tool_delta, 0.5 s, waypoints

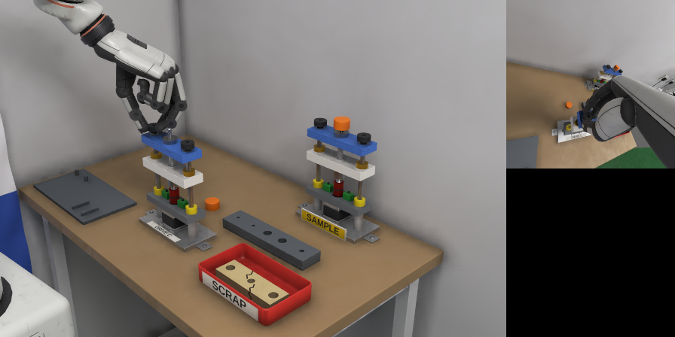R -202 432 1140, 0 100 0, 99 0 14, 13, tips 21 50 176, 34 86 177, 8 83 177, -14 61 80, -31 59 72. Base. Camera 651, 0 42 91, 100 1 0

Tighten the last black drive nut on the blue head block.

R505502499499499620487t505521493i498489496m501491497r500500500l501500500 B500500500
